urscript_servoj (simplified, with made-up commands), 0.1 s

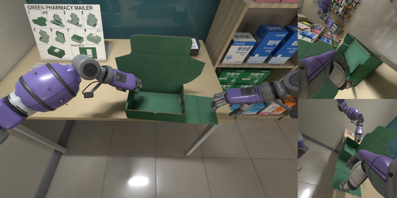R joints 38 70 -29 98 111 -62 -71, 409 -297 93, 3 12 -99, 27 96 12, 52, tips 15 13 125, 21 80 125, 4 80 126, -13 81 122. L joints 68 42 -58 98 75 -53 -61, 520 84 91, 41 -3 -91, 6 100 0, 33, tips 15 -23 124, 21 -71 125, 4 -71 125, -13 -71 122. Torso joints 466. Base. Head 0 54. Camera 143 0 544, 59 0 -81, 0 -100 0
right: servoj([0.6646, 1.2241, -0.5073, 1.7096, 1.9328, -1.0741, -1.2334])
right: rq_move(116)
right: set_thumb([0.015, 0.013, 0.125])
right: set_index([0.021, 0.080, 0.125])
right: set_middle([0.004, 0.080, 0.126])
right: set_ring([-0.013, 0.081, 0.122])
left: servoj([1.1796, 0.7294, -1.0065, 1.7105, 1.3152, -0.9287, -1.0622])
left: rq_move(166)
left: set_thumb([0.015, -0.023, 0.124])
left: set_index([0.021, -0.071, 0.125])
left: set_middle([0.004, -0.071, 0.125])
left: set_ring([-0.013, -0.071, 0.122])
set_torso([0.466])
set_base([0.000, 0.000, 0.0000])
set_head([-0.0030, 0.9433])

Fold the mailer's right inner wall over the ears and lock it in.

right: servoj([0.6636, 1.2241, -0.5068, 1.7082, 1.9346, -1.0743, -1.2356])
right: rq_move(115)
right: set_middle([0.004, 0.081, 0.126])
left: servoj([1.2846, 0.6427, -1.0130, 1.6242, 1.4112, -1.1036, -0.9381])
left: rq_move(128)
left: set_thumb([0.015, -0.014, 0.124])
left: set_index([0.021, -0.080, 0.125])
left: set_middle([0.004, -0.080, 0.125])
left: set_ring([-0.013, -0.080, 0.122])
set_base([0.000, 0.000, -0.0001])
set_head([-0.0011, 0.9430])
